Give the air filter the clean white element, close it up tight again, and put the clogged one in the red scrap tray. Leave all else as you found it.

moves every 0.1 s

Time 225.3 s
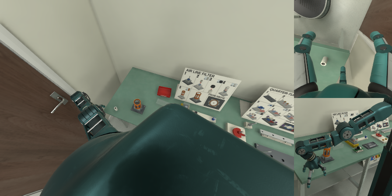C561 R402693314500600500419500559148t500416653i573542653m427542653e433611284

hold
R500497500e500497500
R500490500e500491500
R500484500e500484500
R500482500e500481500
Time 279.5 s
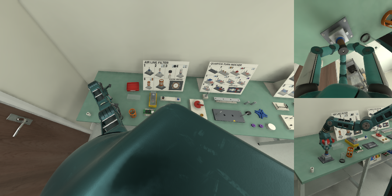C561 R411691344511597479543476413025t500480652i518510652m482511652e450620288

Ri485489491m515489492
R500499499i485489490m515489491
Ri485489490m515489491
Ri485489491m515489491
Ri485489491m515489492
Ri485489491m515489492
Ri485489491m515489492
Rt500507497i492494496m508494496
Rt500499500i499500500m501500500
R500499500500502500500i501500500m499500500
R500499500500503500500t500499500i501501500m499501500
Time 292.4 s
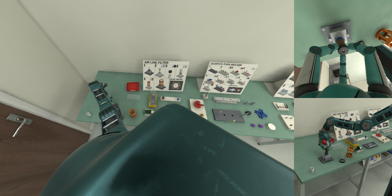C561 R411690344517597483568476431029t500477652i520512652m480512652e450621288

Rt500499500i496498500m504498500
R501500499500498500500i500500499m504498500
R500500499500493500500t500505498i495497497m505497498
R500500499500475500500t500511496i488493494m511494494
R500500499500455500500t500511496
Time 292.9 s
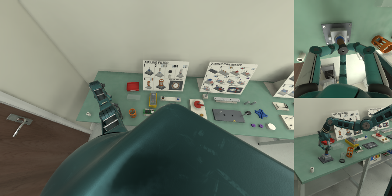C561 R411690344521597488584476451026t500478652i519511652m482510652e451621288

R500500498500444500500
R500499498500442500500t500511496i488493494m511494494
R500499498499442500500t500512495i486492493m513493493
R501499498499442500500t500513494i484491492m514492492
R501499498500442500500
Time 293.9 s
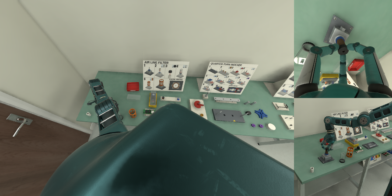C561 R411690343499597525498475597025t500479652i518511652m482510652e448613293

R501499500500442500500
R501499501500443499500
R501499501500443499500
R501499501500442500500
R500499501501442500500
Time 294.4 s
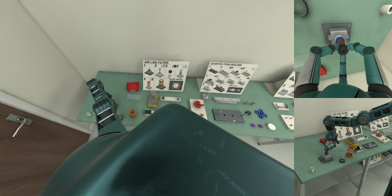C561 R412690344478597511415476547025t500479652i518511652m482510652e446611294

R500499501501442500500
R500499501501442500500
R499499501500442500500t500513494i484492492m515493493
R499499501501442500500i484492492m515493492
R499499501501442500500i484492492m515493492
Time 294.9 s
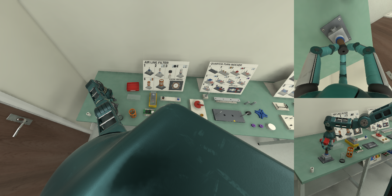C561 R411690344480597487418476449025t500479652i518511652m482510652e447615290

R498499500501442501500i484492492m515493492
R498499500500442501500i484492492m515493492
R498499500500443501500i484492492m515493492
R498499499500442501500i484493492m515493492
R498499499500442501500i484493492m515493492
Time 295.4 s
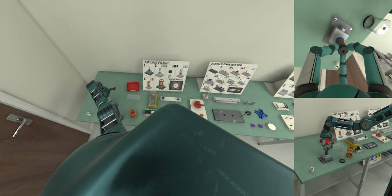C561 R411690344500597475494475403025t500479652i518510652m482510652e449619288

R498499499500446501500i484493492m515493493
R499499499500466502500i484493492m515493493
R500499499500487502500i484493492m515493493
Ri484493492m515493492
Ri484493492m515493492
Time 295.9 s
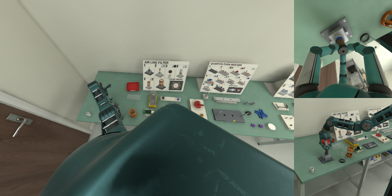C561 R411690344511597479543476413025t500479652i518510652m482510652e450621287

Rt500510496i488495495m512495495
Rt500503499i496498499m504498499
R500499500499501500500t500499500i501500500m499500500
R500500500499502500500t500499500m499501500
R501500500500507500500t500499499i501501499m499501499
R501500499500526500500t500498499i502501499m498501499
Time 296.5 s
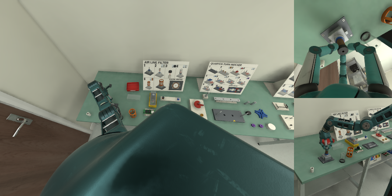C561 R411690344509597477535476409030t500476652i520511652m480512652e450621288

R502500499500546500500t500497500i503502500m498501500
R502500500500555500500t500497500i502501500m498501500
R501500500500557500500t500499500
R501500499500558500500t500499500i501501500m499501500
R501499499500558500500i501501501
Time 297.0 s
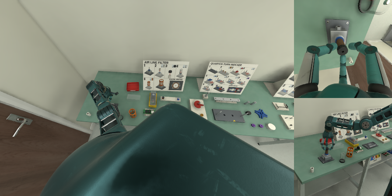C561 R411690344485597481442475423035t500473652i522513652m478513652e448619288

R501500499500558499500m499501501
R500500499500558499500
R500499499500558500500
R500500498499558500500
R500500498499557500500
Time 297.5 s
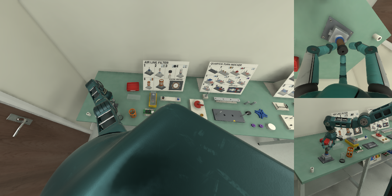C561 R411690344475597501403475503037t500473652i523513653m477514653e446614292

R500499498500557500500
R500499499500558500500
R499500499500558500500
R499500499499558500500
R499500499499558500500
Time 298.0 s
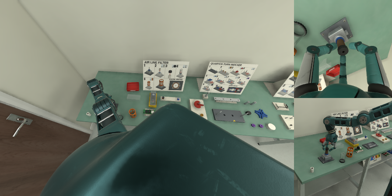C561 R411690343489597522455476586037t500473652i523513653m477514653e446611294

R499499501500558500500
R499500501500558500500
R499500501500558501500
R499500500500557501500
R499500501500557500500
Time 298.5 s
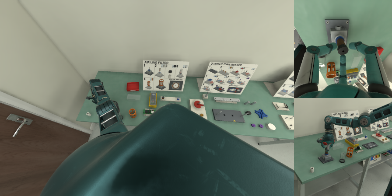C561 R411690343516597519561476575037t500473652i523513653m477514653e448615293

R499500501500558500500
R499500502500558500500
R500500502501557500500
R500500501501557500500
R500501501501557501500
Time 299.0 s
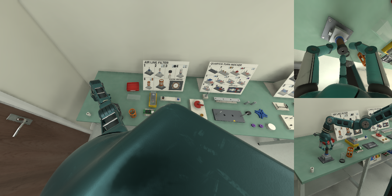C561 R411690344525597498597475493037t500473652i523513653m477514653e450619290

R500500501500558501500
R501500501500554500500
R500500501501534500500
R499501500501513500500
hold
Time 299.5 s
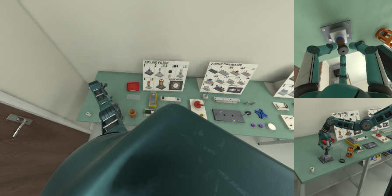C561 R411690344517597483567476430037t500473652i523513653m477514653e450621288

hold
Rt500502501i497498500m503498500
R501500499500499500500t500504501i495497500m505497500
R501500500500498500500t500504500m505497500
R500500500500498500500t500506500i495497500m505497500
R500499500500498500500t500501500i495497500m505497500
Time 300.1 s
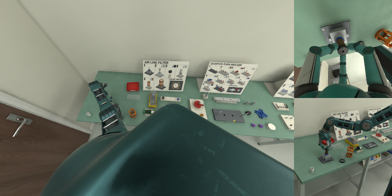C561 R411690344517597483569476432028t500477653i519511653m481511653e450621288

R500499499500494500500t500503499i496498498m505497498
R500500499499475500500t500508496i490494494m510494494
R499500498499454500500t500514494i484491491m516491491
R499500498500444500500t500514494i483490491m516491491
R500499498500442500500
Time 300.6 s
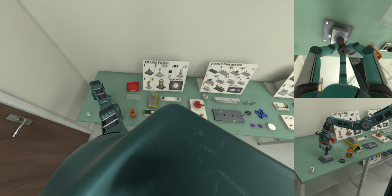C561 R411690343523597492592475470025t500478652i518510652m483510652e451620289

R500499498500442500500
R500499498500442500500
R501499498500442500500
R501499498499443500500
R501499499499443500500
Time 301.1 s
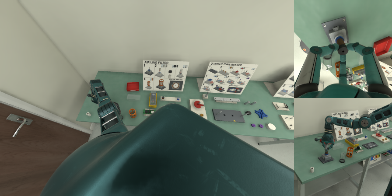C561 R411690343516597519565475572025t500478652i518510652m483510652e449616292

R502499499500442500500
R502499499500442499500
R502499499500442499500
R502499500500443499500
R502499500500442500500
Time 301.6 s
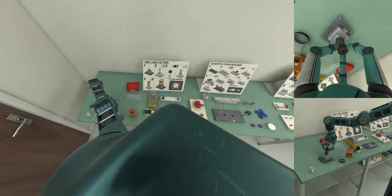C561 R411690343492597523469475592025t500478652i518510652m483510652e447612294

R501499500500442500500
R501499501500443500500
R501499501500443499500
R500499501501442500500
R500499501501442500500
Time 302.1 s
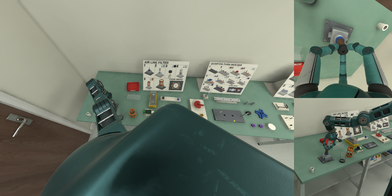C561 R411690344476597504405476518025t500478652i518510652m483510652e446612293

R500499501501442500500
R499499501501442500500
R499499501501442501500
R499499501500442501500
R499499501500442501500
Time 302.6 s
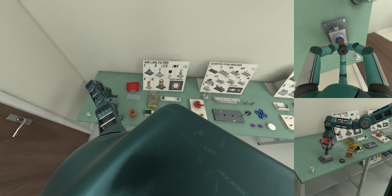C561 R411690344483597482430475433025t500478652i517510652m482510652e448617289

R498499500501442501500
R498499500501442501500
R498499500500442501500
R498499500500446502500
R499499500500465502500
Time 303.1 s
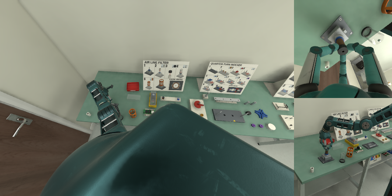C561 R411690344510597477532475409025t500478652i517510652m482510652e450620288

hold
hold
hold
Rt500506497i492495496m508495496
R500499500500501501500t500499500i499500500m501500500
R500499500500503501500i501500500m499500500
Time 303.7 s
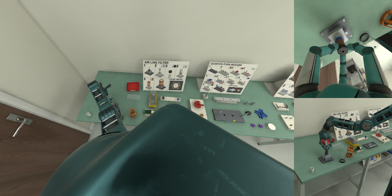C561 R411690344511597478542476413027t500477653i518511653m481511653e450621288

R500499500500507501500t500499500i501501500m499501500
R500500500501523501500t500498500i502501500m499501500
R501500499502540501500t500498500i502501500m498501500
R501499499505549500500t500496500i505503500m496502499
R500499498509551499500t500498500
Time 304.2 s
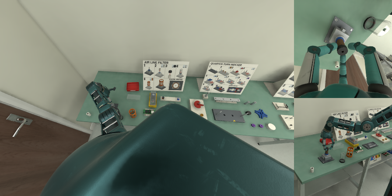C561 R411689344498598481486481403036t500473653i522513653m478513653e450622286

R499499498510552497500
R499500498509550496500
R498499500507541495500
R499499500505531495500
R499499500503527495500
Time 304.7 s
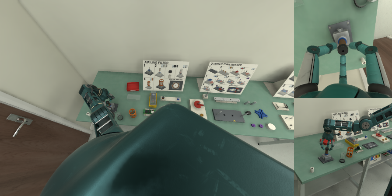C561 R411689344497600498422496438039t500473653i524514653m476514652e443617286

R499500499503524496500
R499499499502514498500
hold
hold
hold
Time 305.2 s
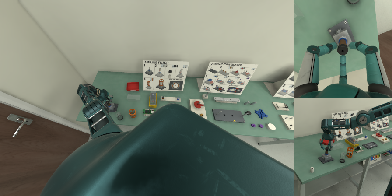C561 R411689344500600500412500453039t500473653i524514653m476514652e437609290

hold
R500500501
hold
hold
R500500500
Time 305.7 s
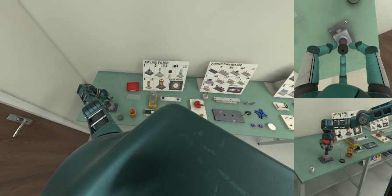C561 R411689344500600500412500452039t500473653i524514653m476514652e437608290

hold
hold
Rt500504500i496498500m502499500
Rt500506500i495497500m504498500
R500500500500499500500i495497500
R500500500500498500500t500506499i495497499m504498500
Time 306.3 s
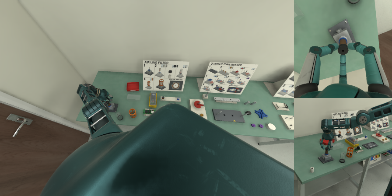C561 R411689344500600500412500452030t500477653i520512653m479512652e437608290

R500500500500498500500t500501499i495497499m504498500
R499500500500495500500i499499499m504498500
R499500500500484500500t500502499i498499499m501499499
R500500500500473500500t500508498i492495496m506496497
R501500500500466500500t500513496i485491493m511493494
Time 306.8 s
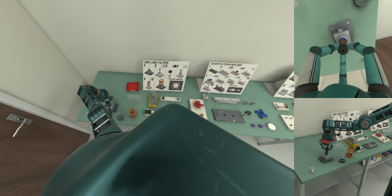C561 R411689344500600500422500438027t500478652i519511653m482511652e442617285

R500500500500459500500t500514494i482489491m515491492
R500500500500452500500t500510496i488492494m510494495
R500500500500449500500i487492493
R500499500500448500500t500511495i486491493m512493494
R500499500500448501500t500513494i484490491m513492493
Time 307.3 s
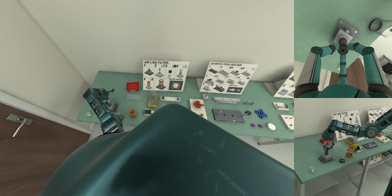C561 R411689344501600499492499400025t500479653i518510652m482510652e453631276

R501498500501452501500i483490491m514492493
R501498500501471501500i483489491
R500498500t500513494i484489491
R500499500t500511495i486491493m511493494
Rt500509496i489492494m509495496
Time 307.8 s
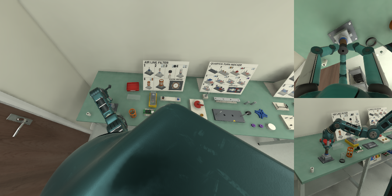C561 R411688344500600500544500410024t500480652i518510652m482510652e458634275

Ri489492494
Ri489492494
R500499500t500510496i489492494
R500495500i489492495
R500490500500501500500i489492495
R504483500500506500500i489492494
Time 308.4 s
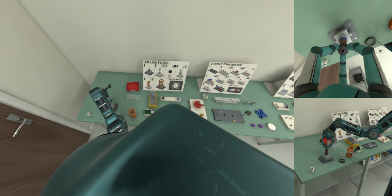C561 R411687344500600500544500410025t500479652i518510653m482510652e458634275

R510479500500511499500i489491494
R523486502500512499500i489491494
R536496503500512500500t500511495i487490493m511493495
R546503504500511500500t500512494i486489492m512492494
R549507504499511500500t500510496i489491494m509494496
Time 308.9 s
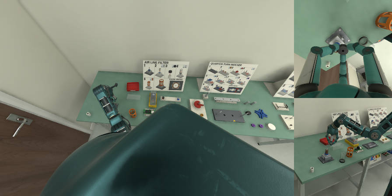C561 R425681345500600500524501403024t500480652i518510652m482510652e464637273

R547513504499510500500i489491494
R540520503500508499500i489491494
R526531502500505499500i489491494
R512542501500503499500i489491494
R504548501i488491494m510494495
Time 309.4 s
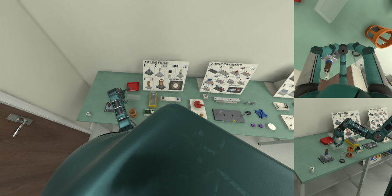C561 R442692346500600499512499401025t500479652i518510652m482510652e471640269

R501548500t500512495i487490493m512493494
R500539500t500513494i485489491m513492493
R499529500t500514494i484488491m514491493
R499519500i484488491
R500513499i485488491
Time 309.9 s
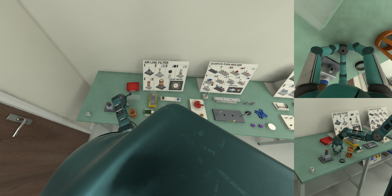C561 R442713346501600499512499401024t500480652i518510652m482510652e471639271

R500506500t500511495i487489493m511493494
Rt500509496i490491494m509494496
Ri490491494m509494496
Ri490491494m509494496
Rt500507497i492493496m507496497
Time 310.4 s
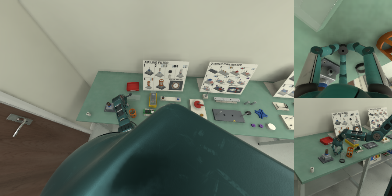C561 R443715346500600500512500401025t500479652i518510652m482510652e471639271

Rt500503499i497497499m502498499
R500500500500499500500t500499500i501500500m499500500
Rt500499500
R500500500500499500500t500498500i501501500m499501500
Rt500498500i502501500m498501500
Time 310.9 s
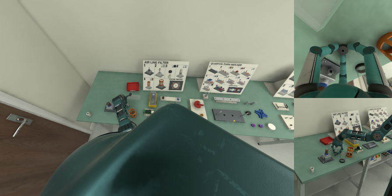C561 R442715347500600500513500401029t500477653i520511653m481511652e471639271

R500497500500499500500t500494500i505503500m495503500
R500484500t500493500i506504500m494503500
R500469500t500495500
R500459500i502501500
R500456499
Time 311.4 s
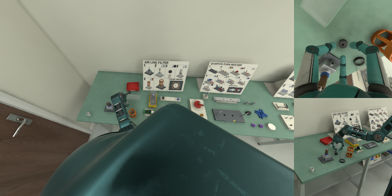C561 R442704346500600500514500401043t500470653i526515653m475515652e472640269

R500455500
R499456500
R495459500
R489465500
R475478498500499500500
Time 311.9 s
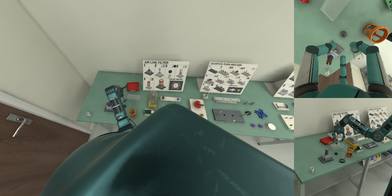C561 R440682346500600500514500401043t500470653i526515653m474515652e470639271

R461491497
R451498496499498500500
R449500496
R454503496500498500500
R462508496
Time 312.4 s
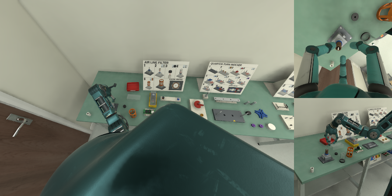C561 R417680344501600500517500401043t500470653i526515653m474515652e458634275

R477517497
R491527499
R498532500
R500530500
R500519500
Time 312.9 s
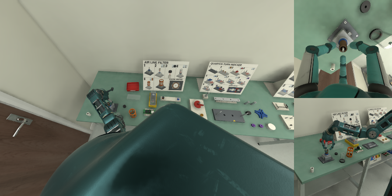C561 R411691344500600500517500401043t500470653i526515653m474515652e455632275

R500507500
hold
hold
Rt500503500i497498500m502499500
Rt500506500i495497500m504498500
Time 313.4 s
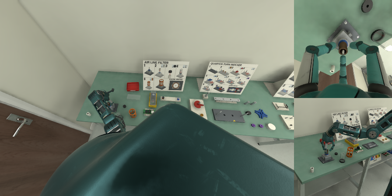C561 R411695344500600500517500401042t500471653i525514653m475515652e455632275

hold
Rt500506500i495497500m504498500
Rt500506500i495497500m504498500
Rt500506500i495497500m504498500
Rt500506500i495497500m504498500
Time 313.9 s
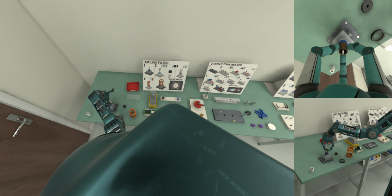C561 R411695344500600500517500401025t500480653i518510653m481511652e455632275

Rt500501500i497498500m504498500
Ri499500499m504498500
Rt500504498i496498498m501499499
Rt500508497i492495496m505497497
Rt500509496i490494495m507496496
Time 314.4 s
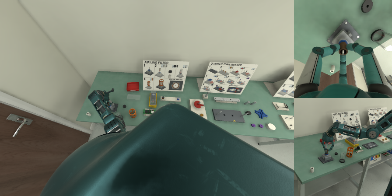C561 R411695344500600500517500401021t500482653i517510653m483510652e455632275

Rt500508497
R500495500
R500489500
R500481500
R500474499
